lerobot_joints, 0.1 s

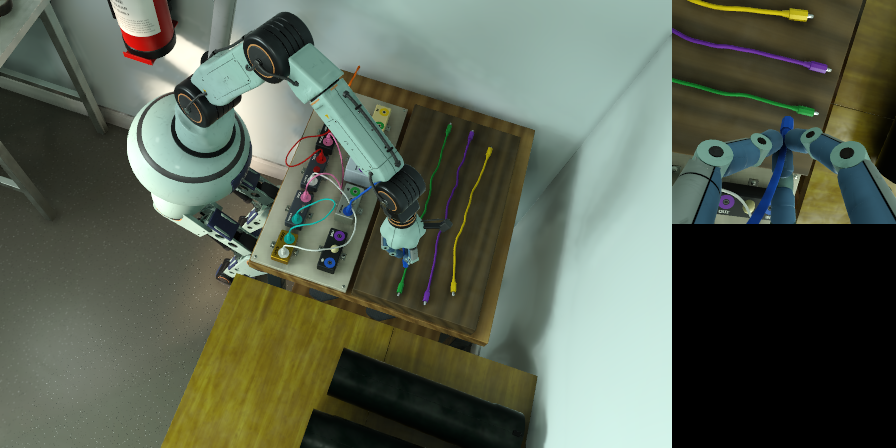R joints 23 18 90 9 49 78, 517 -208 941, 23 -6 -97, -26 -97 -1, 4, tips 0 -10 146, 9 5 147, -9 4 148. Torso joints 156. Base. Camera 440 -784 2196, -7 43 -90, 95 31 8
{"j1.pos": 23.2, "j2.pos": 17.8, "j3.pos": 89.7, "j4.pos": 8.5, "j5.pos": 48.9, "j6.pos": 77.9, "grip.pos": 3, "thumb_x.pos": 0.0, "thumb_y.pos": -10.1, "thumb_z.pos": 146.5, "index_x.pos": 8.7, "index_y.pos": 4.7, "index_z.pos": 147.3, "middle_x.pos": -9.1, "middle_y.pos": 3.9, "middle_z.pos": 147.7, "t1.pos": 155.7, "forward.pos": 0.0, "left.pos": 0.0, "turn_left.pos": 0.0}

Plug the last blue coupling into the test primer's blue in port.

{"j1.pos": 26.3, "j2.pos": 15.0, "j3.pos": 93.7, "j4.pos": 7.4, "j5.pos": 56.2, "j6.pos": 85.2, "grip.pos": 1, "thumb_x.pos": 0.0, "thumb_y.pos": -9.7, "thumb_z.pos": 146.3, "index_x.pos": 7.2, "index_y.pos": 3.8, "index_z.pos": 146.7, "middle_x.pos": -6.3, "middle_y.pos": 4.1, "middle_z.pos": 146.3, "t1.pos": 155.7, "forward.pos": 0.1, "left.pos": -0.1, "turn_left.pos": 0.0}
